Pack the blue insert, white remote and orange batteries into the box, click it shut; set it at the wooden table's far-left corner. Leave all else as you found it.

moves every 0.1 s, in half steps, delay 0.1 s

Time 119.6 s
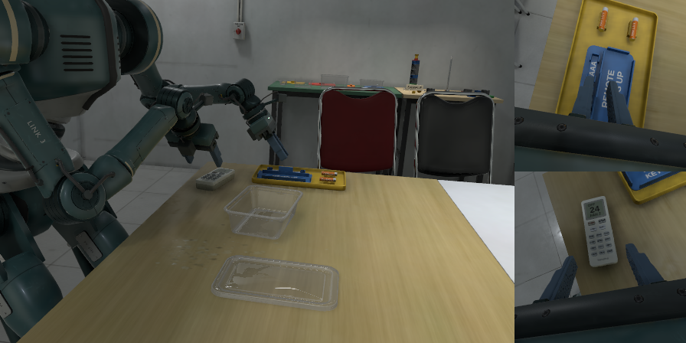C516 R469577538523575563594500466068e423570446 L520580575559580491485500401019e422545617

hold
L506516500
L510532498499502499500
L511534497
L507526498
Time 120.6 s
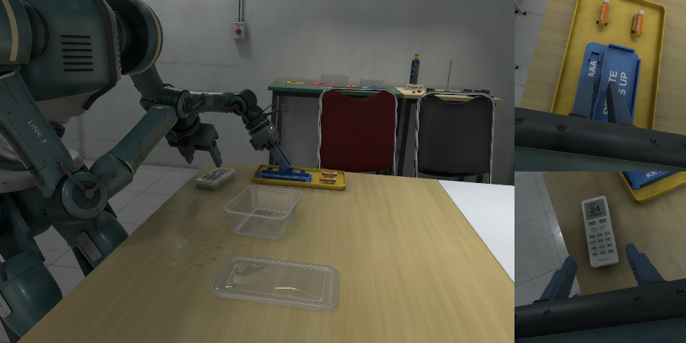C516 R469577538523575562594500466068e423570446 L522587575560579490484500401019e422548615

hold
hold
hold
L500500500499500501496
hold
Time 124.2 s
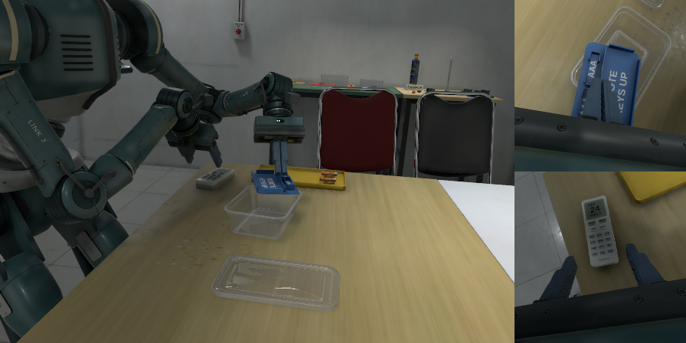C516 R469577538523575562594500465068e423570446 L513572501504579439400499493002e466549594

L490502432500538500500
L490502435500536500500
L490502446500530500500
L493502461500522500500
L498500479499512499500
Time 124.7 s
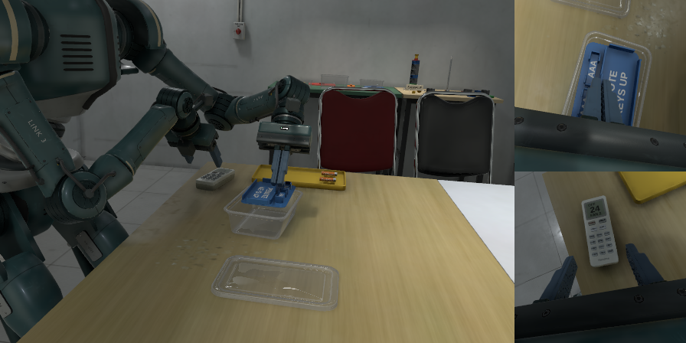C516 R469577538523575562594500466068e423570446 L510573484484579441403499526002e477550575

hold
hold
L493516504501500501500e490512502
L487534507501502501500
L490546507
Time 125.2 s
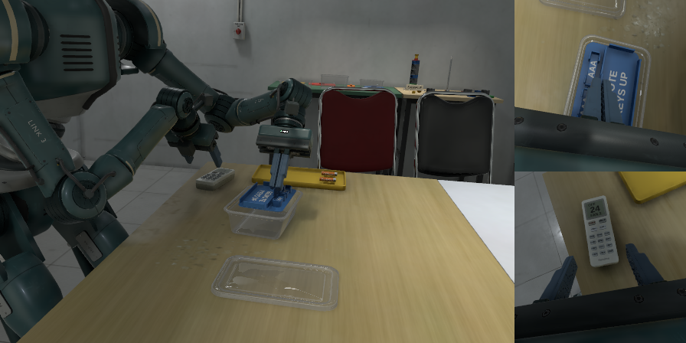C516 R469577538523575562594500466068e423570446 L509576483482579442404499528002e476552574

L499550504
L500544500
L500534500
L500522500
L500514500
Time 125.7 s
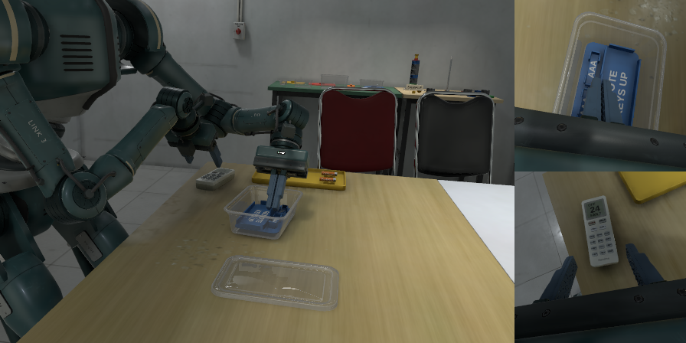C516 R469577538523575562594500466068e423570446 L508586484482579442404499529002e473555575

L500508500
hold
hold
L500500500500500500512
hold
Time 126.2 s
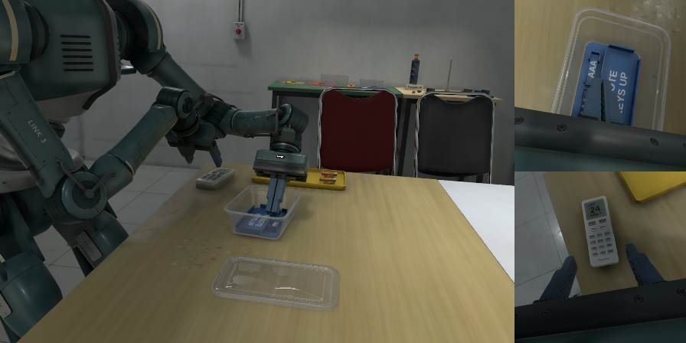C516 R469577538523575562594500466068e423570446 L508587484482579442404500529002e473555575

hold
hold
R501502501 L500494500
R503512511e510494498 L500472500
R505524524e520490497 L501448501500498500500
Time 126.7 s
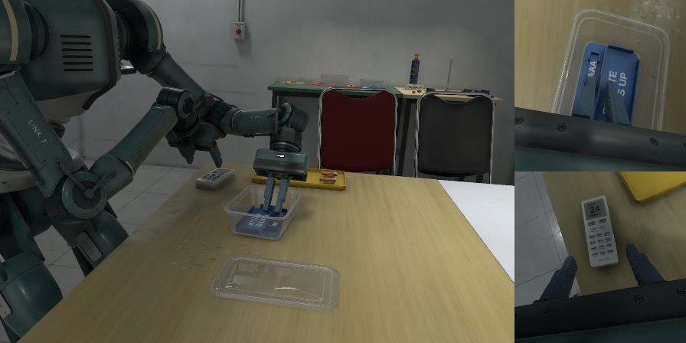C516 R469577539523575562594500465068e423570446 L508586484482579442404499529014e473555575

R508528527e514492502 L507434513500492500500
R506524522 L513434524500484500500
R503514514 L518458539500474500500
L525486549500466500507
L527502553501464501500
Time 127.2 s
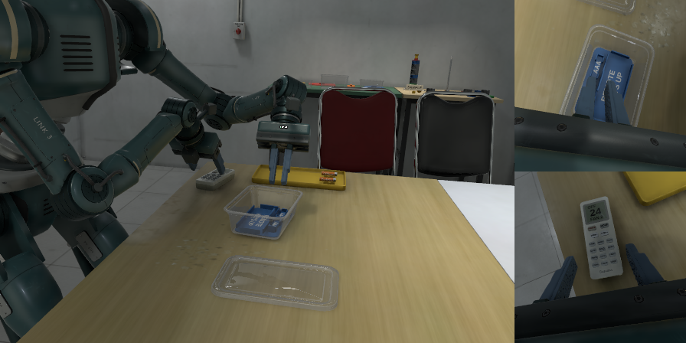C516 R470583544523575562594500465068e426568448 L512572490492579440401500514014e474551580

L527504553500464500500
L528502554500462500500
L527502556500462500500e471498539
L527504556500464500500
L527504556500464500500
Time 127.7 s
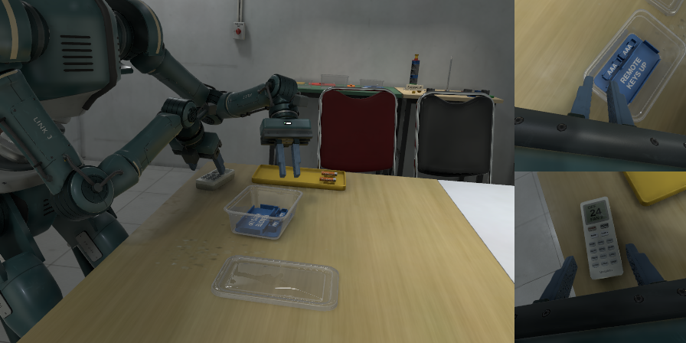C516 R470583544523575562594500465068e426569448 L520573507514580441403499475021e465549595

L527502556500464500500
L527502556500464500500
L527502556500464500500
L527504556501462501500
L526504557501462501500
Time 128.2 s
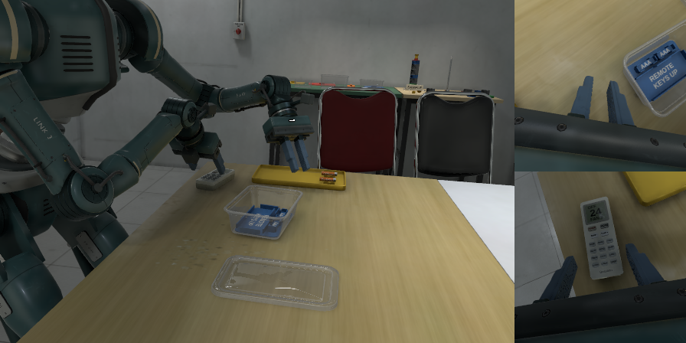C516 R470583544523575562594500465068e426569448 L527574522533580450417499444021e459546603

L526502557501464499500
L526502557501464499500
L526502560500464500500
L526502560500464500500e483500509
L524502559501462501500e486502506
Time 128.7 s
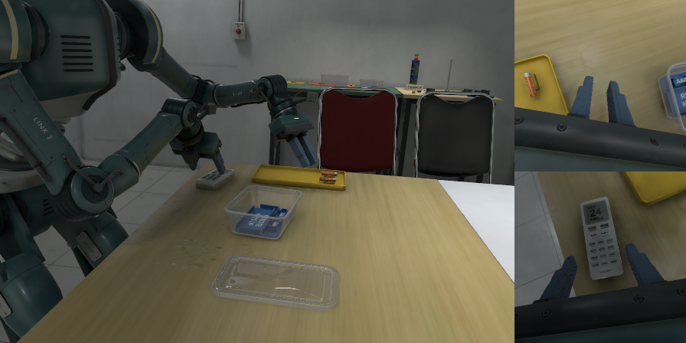C516 R470583544523575562594500465068e426569448 L533574536547580462438499421021e455544608

L523504557501462501500
L526502560501462499500
L524502559501464499500
L524504559500464500500
L530516553500468500500
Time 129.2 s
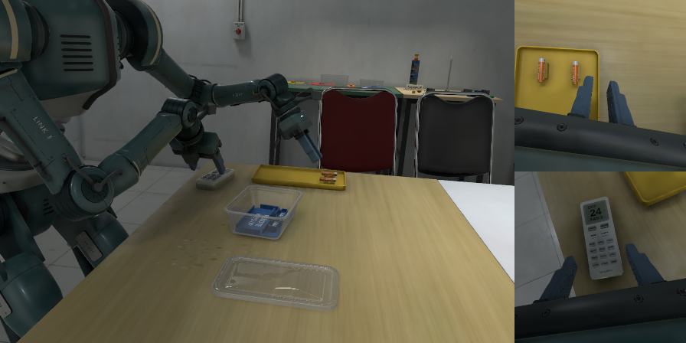C516 R470583544523575562594500465068e426568448 L541575554557580483472499404021e451544609

L536528540500472500500
L537536519501484501500
L531538502
L518524498
hold
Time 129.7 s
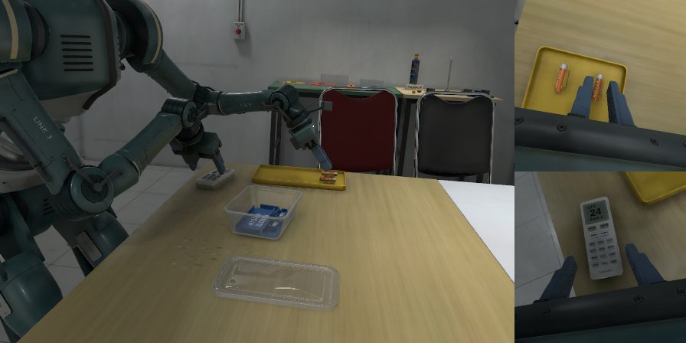C516 R470583544523575562594500465068e426568448 L549583559558581491485499401021e454548605

L500500500
hold
R501502501
R506516508
R509530517e507496501
R507534515e514492494
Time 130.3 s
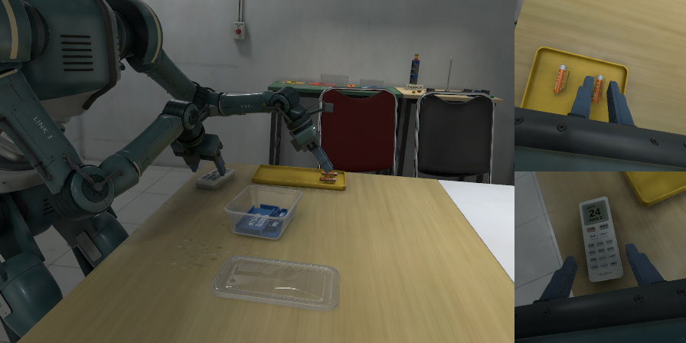C516 R471585545523575562594500465068e426568448 L549583559558581491485500401021e454548604

R504528507e510494493
R501516501
R500506500
hold
R500500500500500500495
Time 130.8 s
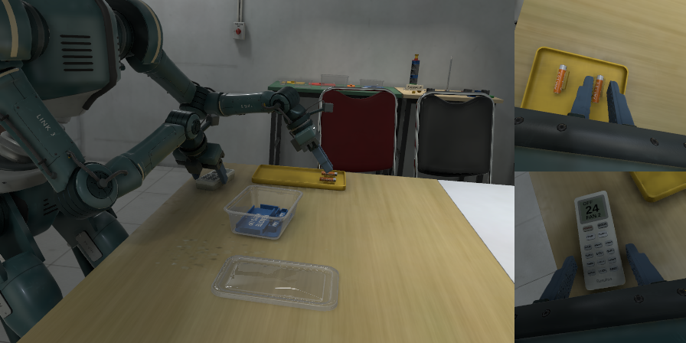C516 R472590547523575562594500465068e428567447 L549583559558581491485500401021e454548604

hold
R500500500500500500495
hold
R500500500500500500495
hold
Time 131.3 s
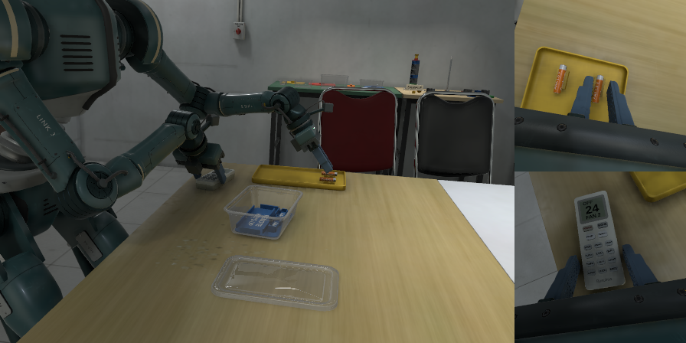C516 R472590547523575562594500465056e427567447 L549583559558581491485500401021e454548604

R500500500500500500495
hold
R500500500500500500495
hold
R500500500500500500495
hold
R500500500500500500504
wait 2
R500472500
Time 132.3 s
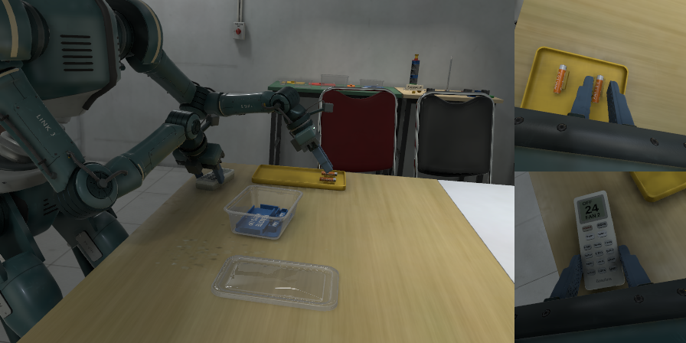C516 R472590547523575562594500465050e427567447 L549583559558581491485500401021e454548604

R501444499
R503424489
R505422474e535474481
R511444445e535474445
R518472415500498500500
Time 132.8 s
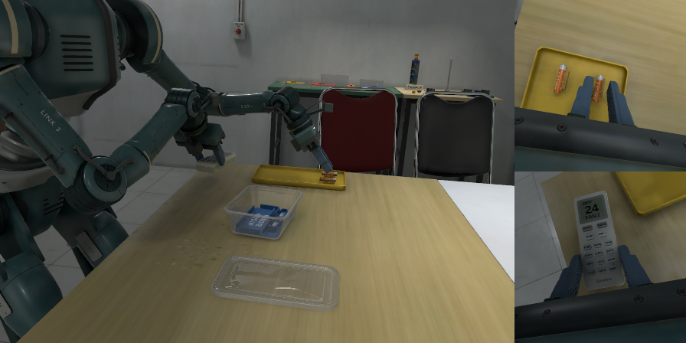C516 R472575544523575562594500465050e433563446 L549583559558581491485500401021e454548604

R523490398500496500500
R524498396500496500500
R524502396500496500500
R521502396500496500500
R521500396500496500500
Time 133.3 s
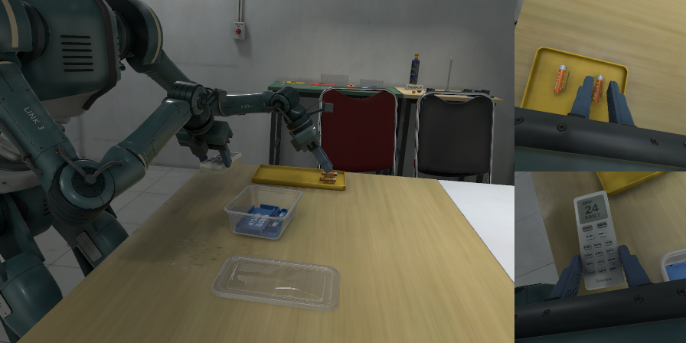C516 R479572515521575563595500468050e432560419 L549583559558581491485500401021e454549604

R524500396
R524502396500498500500e469486434
R521502399500496500500e467486441
R516502416
R514500439
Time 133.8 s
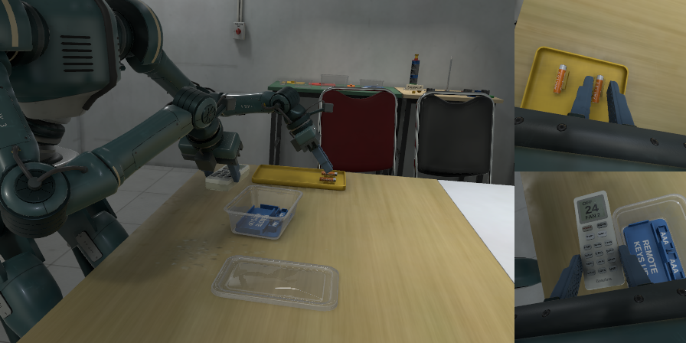C516 R485571488519574564596500471050e424556401 L549583559558581491485500401021e454549604

R508500469
hold
R500500500
hold
R503502500
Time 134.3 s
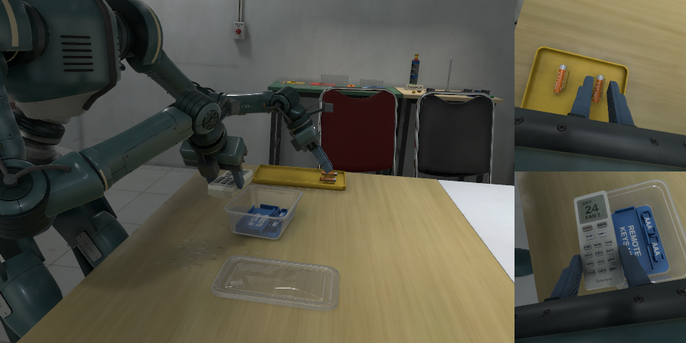C516 R486571482519575564596500472050e422555399 L549583559558581491485500401021e454549604

R521506498499498501500
R542510496
R556514496
R559518496
R545532496500500500500
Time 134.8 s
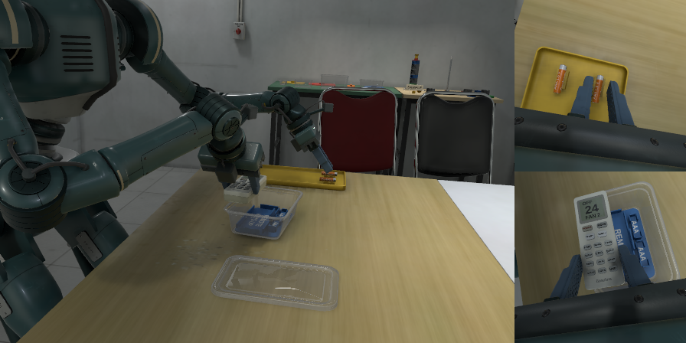C516 R495574481518575564596500473050e427553402 L549583559558581491485500401021e454549604

R528546496
R513550498
R503542500
R500530500
R500520500
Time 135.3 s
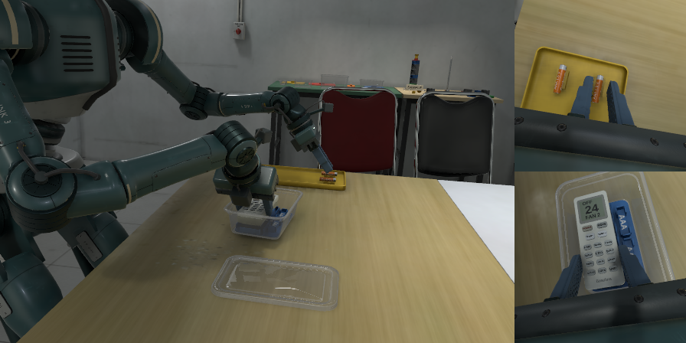C516 R501585480518575564596500473050e429555406 L549583559558581491485500401021e454549604

R500514500
R497512500
R499508499
hold
hold
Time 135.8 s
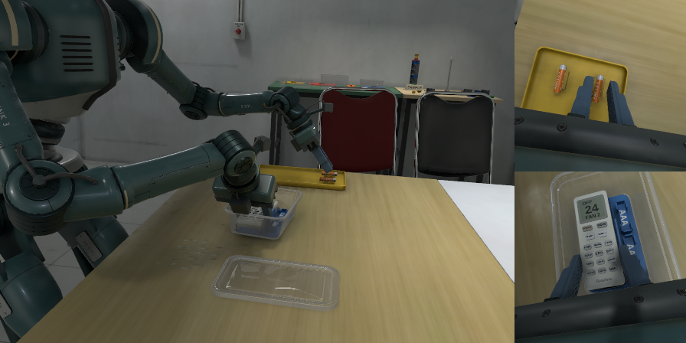C516 R501588480518575564596500473050e427556406 L549583559559581491485500401021e454549604

R500504500499500501510
R500504500499500501504
R500500500
R500474500
R501448499
R501428490500506500500
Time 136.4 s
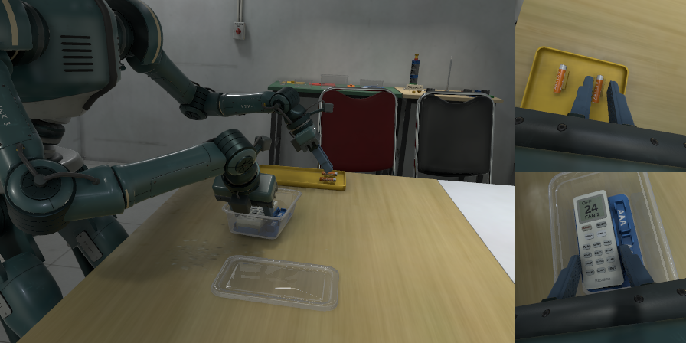C516 R501586481518575564596501473054e428556406 L549583559558581491485500401021e454549604

R501426479501512501500
R502450463504522501500e482494475
R503482448504532501495e463508473
R503500442504536501500
R503504442506536500495
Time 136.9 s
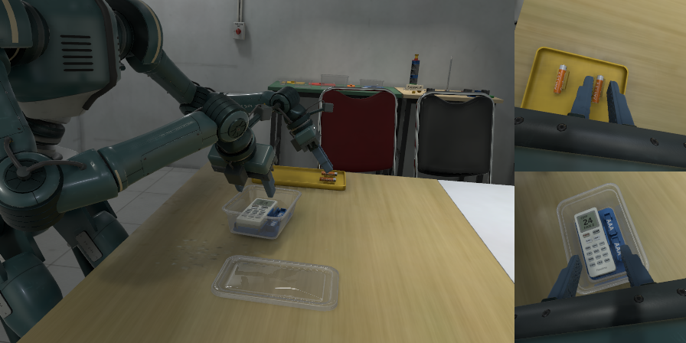C516 R501572473527574562590502457052e426553400 L549583559558581491485500401021e454548604

R503504442506534500495
R503504442504534501495
R503504442506536503495
R501504441506536503495
R503504439504536501495
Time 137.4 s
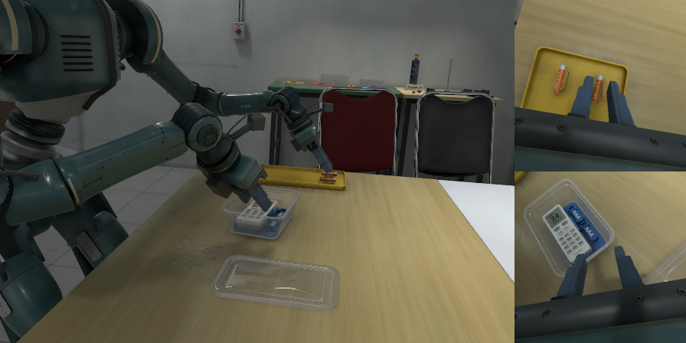C516 R502573457546572553571506430039e414554392 L549583559558581491485500401021e454549604

R503504439504536501495
R503504439504536501495
R500504439504536501495
R500504439504534501495
R500504439504534501495
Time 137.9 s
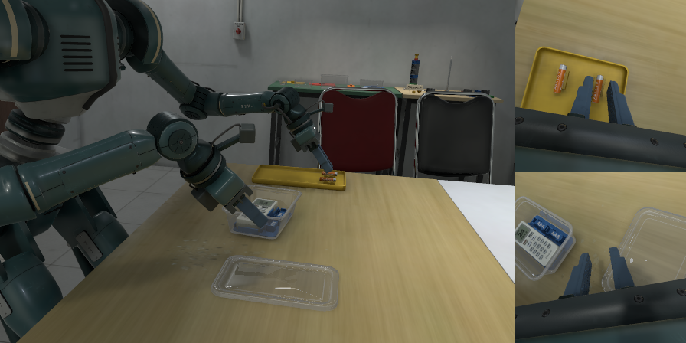C516 R502574440560570537544510411027e403555388 L549583559558581491485500401021e454549604

R501504438504536501495
R501504438504536501500
R500504439504536501500
R498504438504536501500
R498504438504536501500
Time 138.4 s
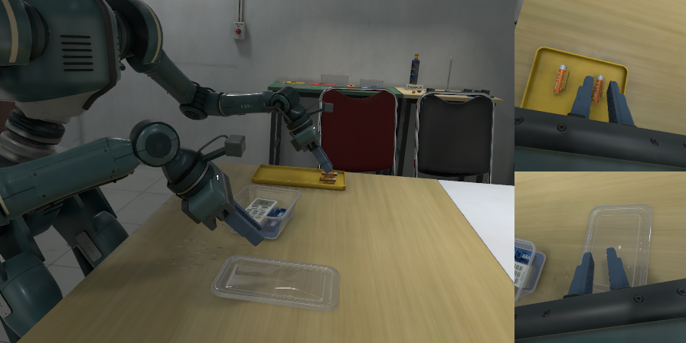C516 R502575423569570519512515402019e396556387 L549583559558581491485500401021e454549604

R500508439504534501500
R507522446504530501500
R516538454504524501500
R522546474501514501500
R522544488
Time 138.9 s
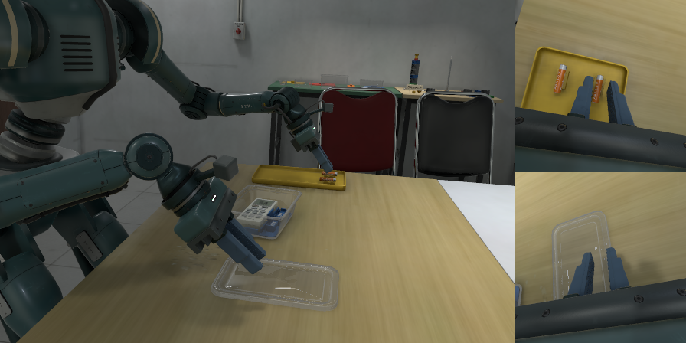C516 R504581407571570501482519404019e394559390 L549583559558581491485500401021e454549604

R513526498
R504508498
R500500500
hold
L501502499
L508512497
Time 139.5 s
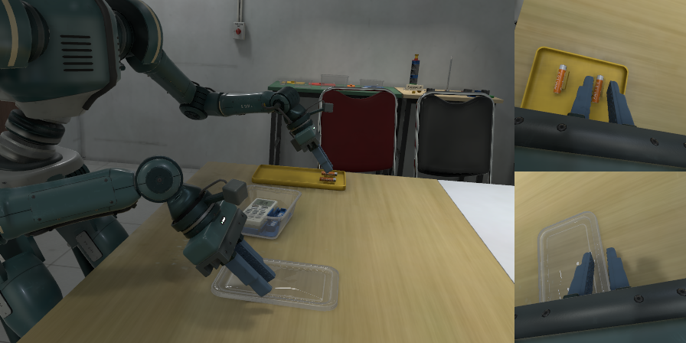C516 R507586406571571500481519404019e395560391 L549583559558581491485500401021e454549604

L515522495501502499500
L514526497
L507524498
L503514500
hold
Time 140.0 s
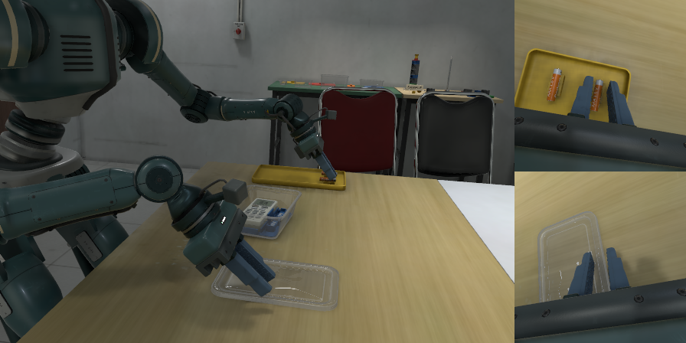C516 R507586406571571500481519404019e395560391 L552589558559580491484500401021e455551602

hold
L500500500500500500495
hold
L500500500500500500495
hold
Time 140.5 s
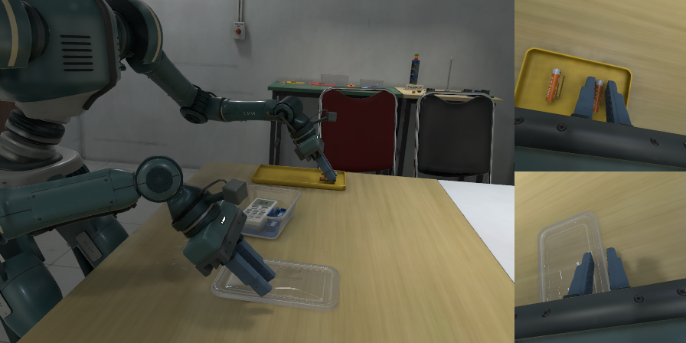C516 R507586406571571500481519404019e395560391 L552589558559580491484500401013e455551602

L500500500500500500496
hold
L500500500500500500497
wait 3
L500472500
L499446499500502500500
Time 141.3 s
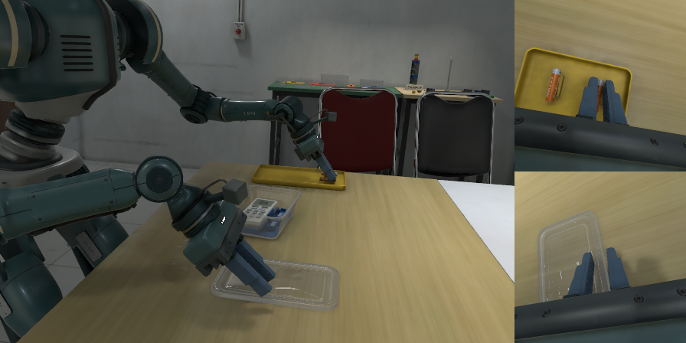C516 R507586406571571500481519404019e395560391 L552589558559580491484500401009e455551602

L494432486500510500500
L487438471500518500500
L482462455500528500500
L477486445500534500500
L473498441499536501500
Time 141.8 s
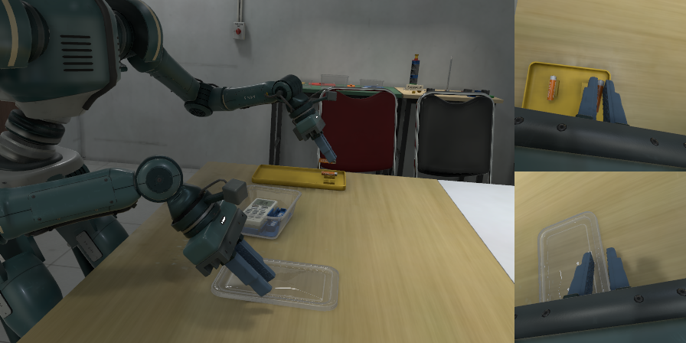C516 R507586406571571500481519404019e395560391 L549575553557580483471500404009e458546604

L473500441499538501500
L473502441500538500500
L473500441499536499500
L470500441499536499500
L472500443500538500500
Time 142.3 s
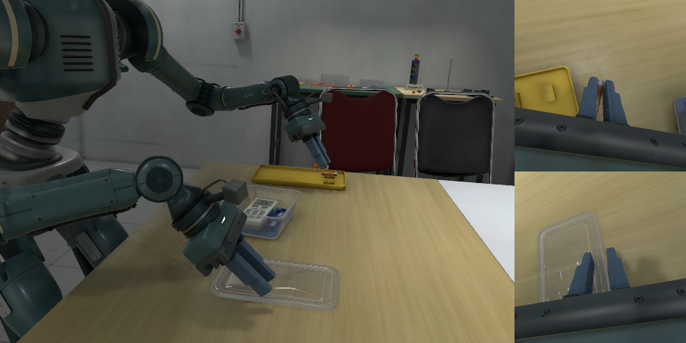C516 R507586406571571500481519404019e395560391 L542575537548580465441500419009e459546603

L472500443500538500500
L472500443500536500500
L469500443499536501500
L470500444499538501500
L472500446500538500500
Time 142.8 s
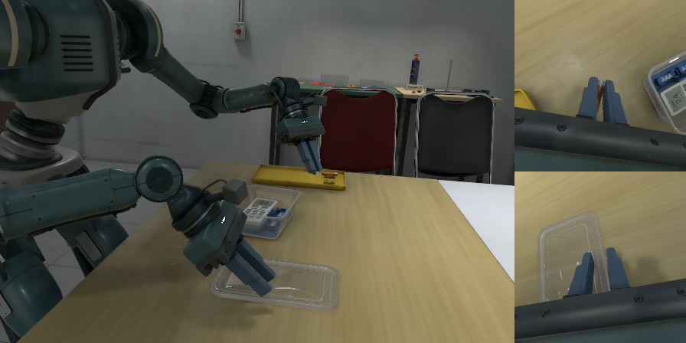C516 R507586406571571500481519404019e395560391 L533575519531580449415500448009e464547598

L470502444500536500500e519512468
L470500444500536500500e520514464
L470500444500536500500
L469500446500536500500
L469500446500538500500
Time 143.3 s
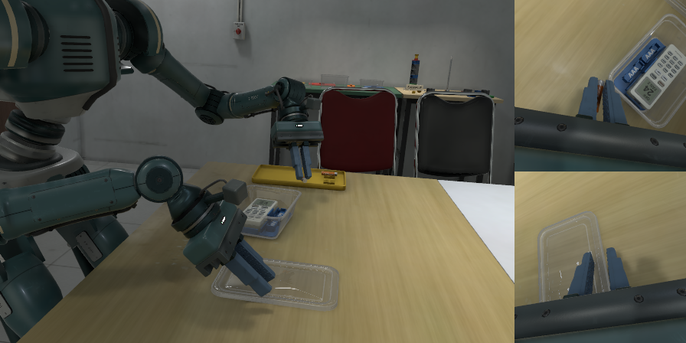C516 R507586406571571500481519404019e395560391 L526575506514580442403500477009e468550591

L470500447500538500500
L470500447500536500500
L469500448500536500500
L470500450500536500500
L476500458499530501500
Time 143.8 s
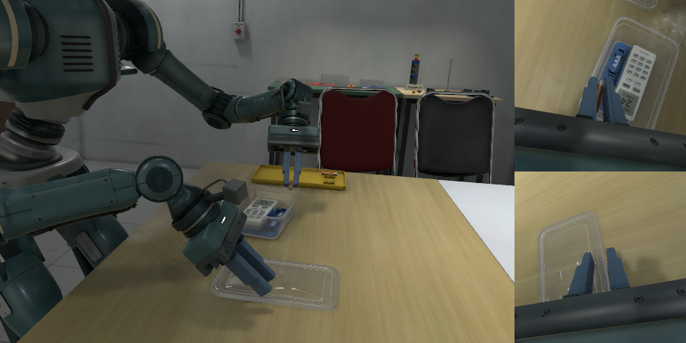C516 R507586406571571500481519404019e395560391 L517575491494580440401501511009e475550580

L482500469500522500500
L490498485
hold
L500500500
hold
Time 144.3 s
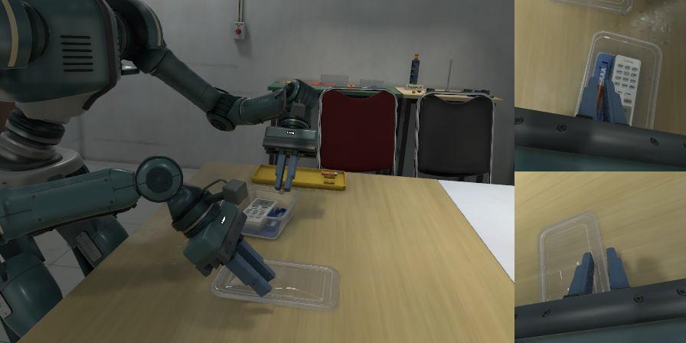C516 R507586406571571500481519404019e395560391 L513575485484580442404501528009e478550574

L498502496
L492510482501502501500
L485518466
L479526455500502500500
L478532454500502500500
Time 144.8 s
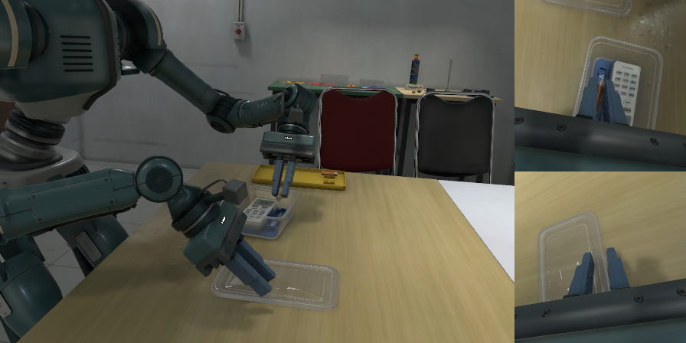C516 R507586406571571500481519404019e395560391 L511577480483580443404500529009e478551571

L484540468500502500500
L493546487
L497536497
L500522500
L501508501
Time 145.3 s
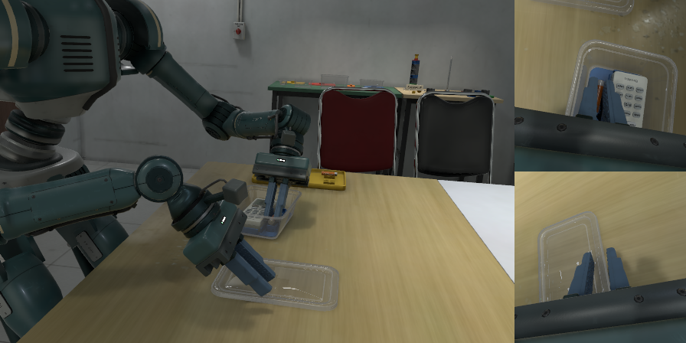C516 R507586406571571500481519404019e395560391 L508587474482580443405500530009e476555566

L502504504e494504497
hold
L500502503
L501508501
L500516500
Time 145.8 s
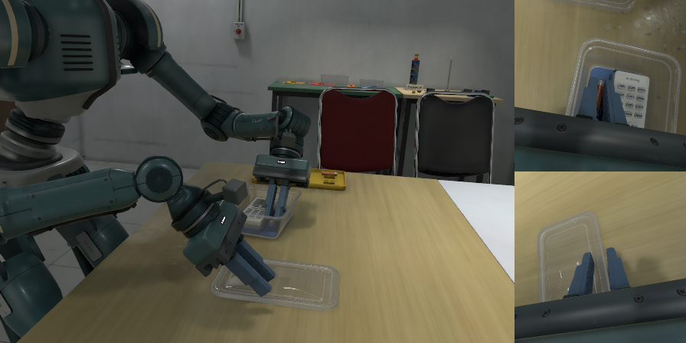C516 R507586406571571500481519404019e395560391 L508588474482580443405500530010e475555566

hold
hold
L500512500501500501500
hold
hold
hold
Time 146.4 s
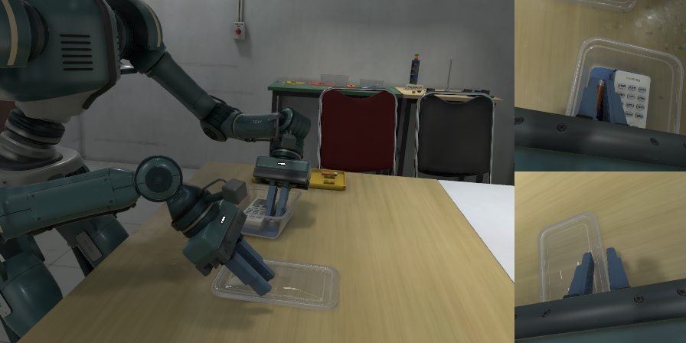C516 R506586406571571500481519404019e395560391 L509589474482580442405500530009e475556566

L500506500
L500502500501500501503
hold
L501498499
L501484499
L501470499499500499496
